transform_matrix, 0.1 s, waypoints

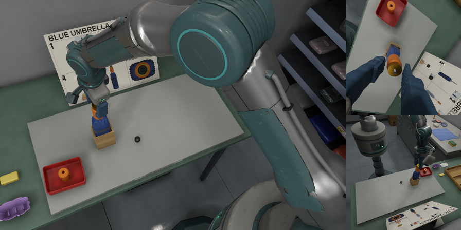R 678 96 285, 20 -3 -98, 97 -11 20, 41. Base. Camera 219 310 1015, 30 -43 -85, -69 -71 12
matrix: 0.119 0.973 0.197 0.678 0.993 -0.115 -0.033 0.096 -0.010 0.199 -0.980 0.285; gripper: 0.041
base: 0.000 0.000 0.000

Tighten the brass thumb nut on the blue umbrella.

matrix: -0.661 0.736 0.147 0.673 0.751 0.647 0.131 0.109 0.002 0.197 -0.980 0.285
base: 0.001 0.000 0.000
